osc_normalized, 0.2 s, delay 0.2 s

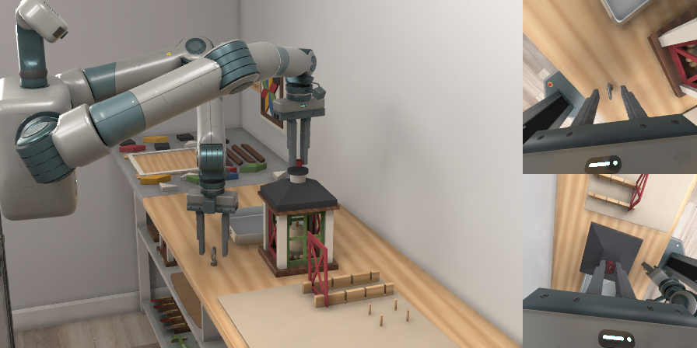R 704 -15 288, -1 0 -100, -98 -18 1, 22. L 479 20 44, -1 1 -100, 90 -43 -1, 51. Base. Camera 89 -1940 918, 25 92 -31, 97 -26 -1

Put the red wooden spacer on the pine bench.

[-0.033, -0.179, 0.016, -0.002, -0.001, -0.132, 1.00, 0.017, 0.001, 0.221, -0.002, 0.001, -0.185, 0.20, 0.000, 0.000, 0.000]
